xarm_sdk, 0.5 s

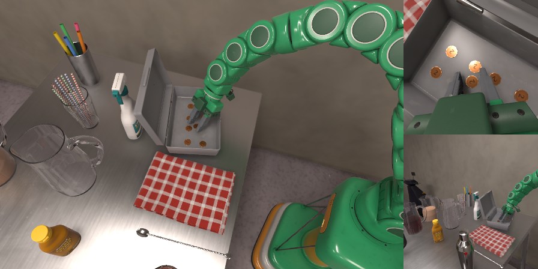R 709 52 922, 17 49 -86, 94 -33 0, 34. Camera 462 474 1647, 24 -47 -85, -86 -52 4
arm.set_servo_cartesian([708.6, 51.7, 921.7, -179.8, -31.0, 70.8])
arm.set_gripper_position(306)

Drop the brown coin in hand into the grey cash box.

arm.set_servo_cartesian([714.5, 48.1, 956.4, -183.3, -27.5, 78.0])
arm.set_gripper_position(542)
